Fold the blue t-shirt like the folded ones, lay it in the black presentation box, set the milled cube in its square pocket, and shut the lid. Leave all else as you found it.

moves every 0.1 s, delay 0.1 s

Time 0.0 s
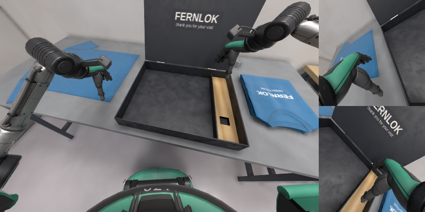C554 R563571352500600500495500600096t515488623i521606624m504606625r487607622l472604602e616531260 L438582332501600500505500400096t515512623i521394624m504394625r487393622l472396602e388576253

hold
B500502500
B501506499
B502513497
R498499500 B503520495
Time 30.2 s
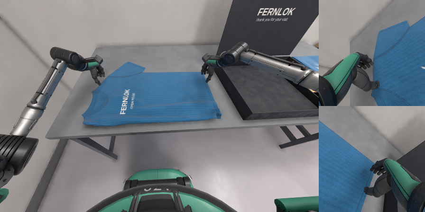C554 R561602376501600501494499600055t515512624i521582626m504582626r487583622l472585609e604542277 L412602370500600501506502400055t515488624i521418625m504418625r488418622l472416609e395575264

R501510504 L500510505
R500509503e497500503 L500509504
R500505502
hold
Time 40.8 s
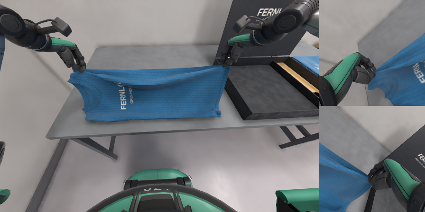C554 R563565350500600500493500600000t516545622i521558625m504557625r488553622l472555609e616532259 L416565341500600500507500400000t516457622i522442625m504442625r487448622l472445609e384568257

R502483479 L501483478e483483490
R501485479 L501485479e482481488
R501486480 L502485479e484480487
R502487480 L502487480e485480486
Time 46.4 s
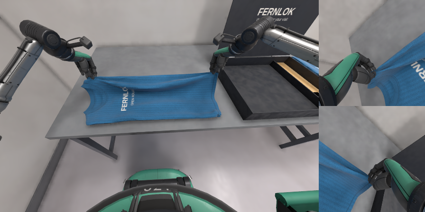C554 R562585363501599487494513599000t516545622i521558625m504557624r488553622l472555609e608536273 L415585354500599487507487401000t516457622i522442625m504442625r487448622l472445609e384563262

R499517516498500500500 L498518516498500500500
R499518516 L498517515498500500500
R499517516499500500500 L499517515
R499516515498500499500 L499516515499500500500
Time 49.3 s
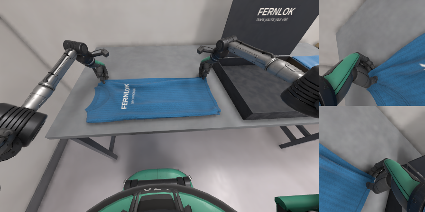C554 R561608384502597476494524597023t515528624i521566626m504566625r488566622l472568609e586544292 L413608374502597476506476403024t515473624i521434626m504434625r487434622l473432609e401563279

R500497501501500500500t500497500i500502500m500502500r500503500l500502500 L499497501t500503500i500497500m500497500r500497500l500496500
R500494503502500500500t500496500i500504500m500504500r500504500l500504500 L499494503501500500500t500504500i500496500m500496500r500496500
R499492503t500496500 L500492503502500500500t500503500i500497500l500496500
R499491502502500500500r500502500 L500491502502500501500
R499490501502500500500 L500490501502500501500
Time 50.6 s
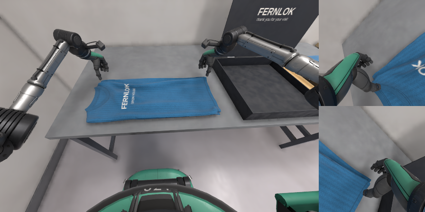C554 R558595382502599488482512598075t515501625i521592626m504592626r488592622l472594608e595540286 L417595374499599487495487401077t515499624i521407626m504407625r487407622l473407607e397563276

R485493477503487501500i500501500 L519492490503513499500
R481495474502486502500 L522495490502514499500
R478495471501484502500 L523496489502516499500e496501496
R475497466501483501500 L526498487501517499500
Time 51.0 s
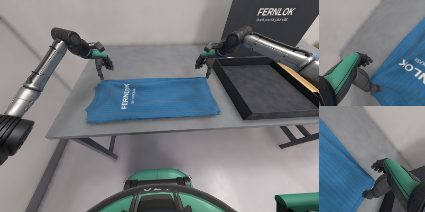C554 R552591373503600493464507593081t515499624i521595625m504595625r488595622l473595607e602540280 L425591370498600492476492403081t515501624i521406626m504406625r487405622l472404607e395564273

R472498463501483501500 L529497486501517499500
R469498460501483502500 L532497486502517498500
R467498458501482502500 L532497486502517498500
R466498457501482501500e507497491 L532499486501518498500
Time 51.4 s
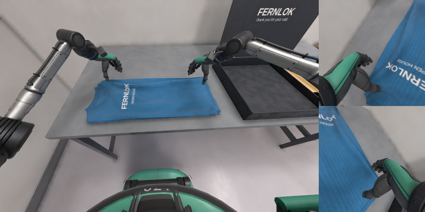C554 R540590358502600496443504582081t515499624i521595625m504595625r488595622l473595607e606540274 L437590365498600496453495412081t515501624i521406626m504406625r487405622l472404607e395566272

R466498458501482501500 L532499487501518499500
R467499459501482502500 L531499487502518499500
R468501460501483502500 L530499488502517499500
R471500464500484501500 L528499489501516499500
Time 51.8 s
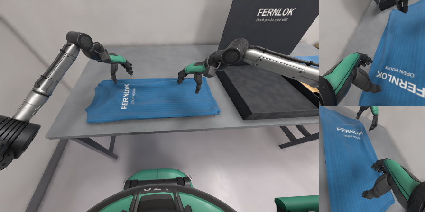C554 R526590340501600499423501564081t515499624i521595625m504595625r488595622l473595607e609540271 L450590360499600499432498427081t515501624i521406626m504406625r487405622l472404607e397567273

R474500467500484501500 L526499491500515499500
R475500469500485500500 L524500492500514499500
R476501470500487500500 L522501492500513499500
R477501471499488500500 L522501492500513499500
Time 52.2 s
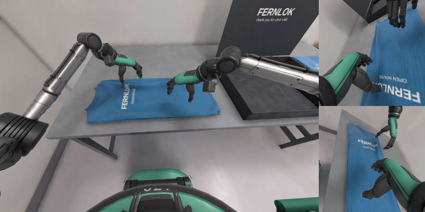C554 R515590326500600501411500545081t515499624i521595625m504595625r488595622l473595607e608541271 L461590356499600500418499443081t515501624i521406626m504406625r487405622l472404607e401568275

R478501473499488500500e495500508 L520502492500512500500
R479502474500488500500 L520502493500512500500
R480502476500489500500 L518502494499511500500
R482502477499489500500 L518501495499511500500
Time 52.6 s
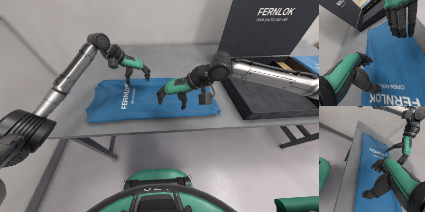C554 R506590314500600501404500529081t515499624i521595625m504595625r488595622l473595607e606541275 L470590352500600500409500459081t515501624i521406626m504406625r487405622l472404607e405569277

R483502478499489501500 L516502495500510500500
R483503479500490501500 L515503495500510500500
R484503481500491500500 L514503495500509500500
R486502483500491500500 L514502496500509499500
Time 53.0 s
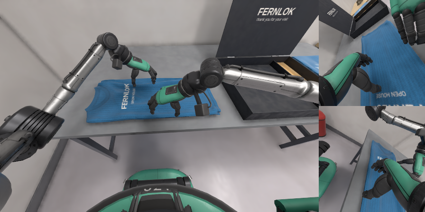C554 R498591305500600500401500514081t515499624i521595625m504595625r488595622l473595607e603543278 L477591350499600500404499474081t515501624i521406626m504406625r487405622l472404607e409569280

R487502484500492500500 L512502497500508499500
R488502485500492500500 L511502497500508500500
R489503486500493500500 L510503497500507500500
R490503488500494500500 L509502497500507500500
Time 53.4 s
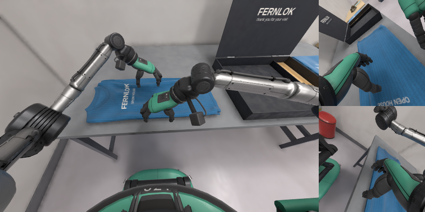C554 R493592298500600500400500502081t515499624i521595625m504595625r488595622l473595607e599545282 L482592349500600500401500485081t515501624i521406626m504406625r487405622l472404607e413568282

R492502490500494500500 L507502498500506500500
R495501494 L505500499
hold
hold
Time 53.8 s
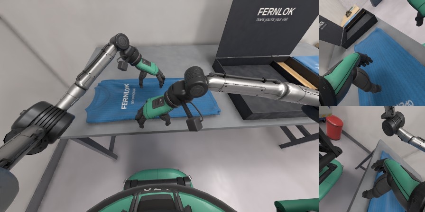C554 R490593294500600500400500494081t515499624i521595625m504595625r488595622l473595607e596546284 L485593348500600500400500494081t515501624i521406626m504406625r487405622l472404607e416568283

hold
B502500500
B508500500
B516500500
B524500500
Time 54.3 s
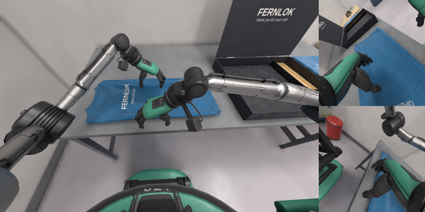C554 R489593294500600501400500494081t515499624i521595625m504595625r488595622l473595607e596546285 L486593348500600500400500493081t515501624i521406626m504406625r487405622l472404607e416568284

B530500500
B534500500
B534500500
R500499499 B533500500
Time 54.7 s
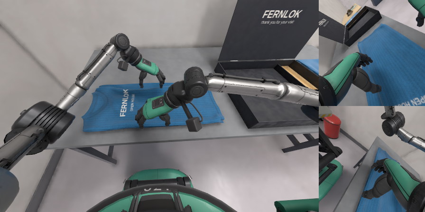C555 R489593294500600500400500494081t515499624i521595625m504595625r488595622l473595607e596546284 L485593348500600500400500493081t515501624i521406626m504406625r487405622l472404607e416568283

B529500500
B523500500
B514500500
hold
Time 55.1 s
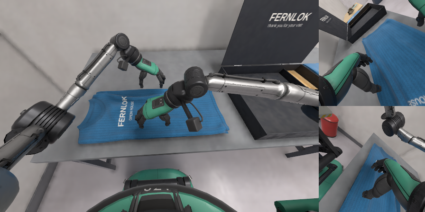C555 R489593294500600500400500494081t515499624i521595625m504595625r488595622l473595607e596546283 L486594348500600499400500493081t515501624i521406626m504406625r487405622l472404607e416568283

L500498497
hold
hold
hold
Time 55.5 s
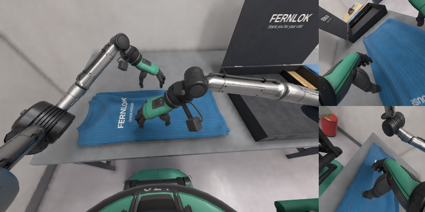C554 R489593294500600500400500494081t515499624i521595625m504595625r488595622l473595607e596546284 L485593348500600500400500493081t515501624i521406626m504406625r487405622l472404607e416568284

R500504501 L500504500
R500507500 L501507499
R500510500 L501510498
R500512502 L501512498
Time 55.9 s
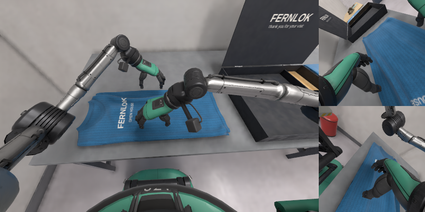C555 R489595294500600500400500494081t515499624i521595625m504595625r488595622l473595607e596547284 L486595348500600500400500493081t515501624i521406626m504406625r487405622l472404607e416569283

R501514503 L501515498
R501515502 L501516499
R500515501 L501514499
R500514501 L501513498500500499500
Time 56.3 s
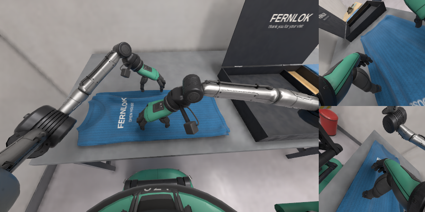C555 R490601295500600500400500494081t515499624i521595625m504595625r488595622l473595607e596549283 L486601347500600500400500493081t515501624i521406626m504406625r487405622l472404607e416571281

R500511501 L501512498
R500509502 L500509499
R500505501 L500505500
hold
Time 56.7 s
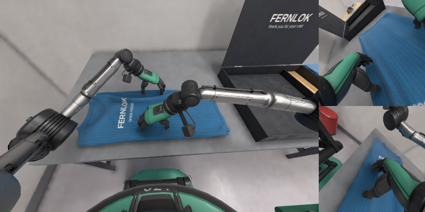C554 R490606296500600500400500494081t515499624i521595625m504595625r488595622l473595607e595551283 L486606347501600500400501493081t515501624i521406626m504406625r487405622l472404607e416573280

hold
L500499499
R500500500
R500502500499499501500 L500502500
R500505500 L500504500
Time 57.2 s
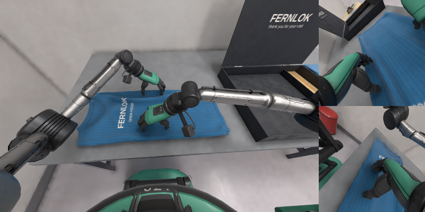C554 R490606296500600500400500494081t515499624i521595625m504595625r488595622l473595607e595552282 L486606347501600500400501493081t515501624i521406626m504406625r487405622l472404607e416573280

R501506499 L500506499
R500505499 L500505499501501500500
R500503499 L500503500
hold
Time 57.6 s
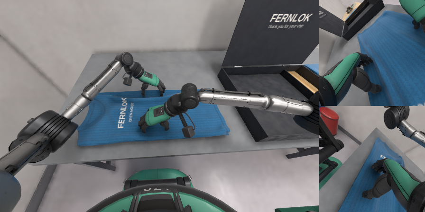C554 R490609295499600499400499493081t515499624i521595625m504595625r488595622l473595607e596553282 L486608346501600500400501494081t515501624i521406626m504406625r487405622l472404607e416574279

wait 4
R500501500 L500501500
R500503500 L500503500
R500504500 L500504499
R500503500 L500504499
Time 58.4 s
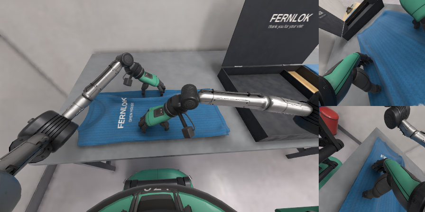C554 R490609295499600499400499493081t515499624i521595625m504595625r488595622l473595607e595553282 L486609347501600500400501494081t515501624i521406626m504406625r487405622l472404607e416574279

R500503500 L500504500
R500504500 L500504500
R500504500 L500504500
R500504499 L500504500
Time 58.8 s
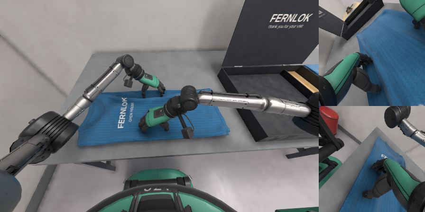C554 R490611295499600499400499493081t515499624i521595625m504595625r488595622l473595607e595554282 L487611347501600500400501494081t515501624i521406626m504406625r487405622l472404607e416575279

R500504500m501500500 Lm500499500
L499504500
Li500499499
Rm501501500r500501500
L500504500m501499501
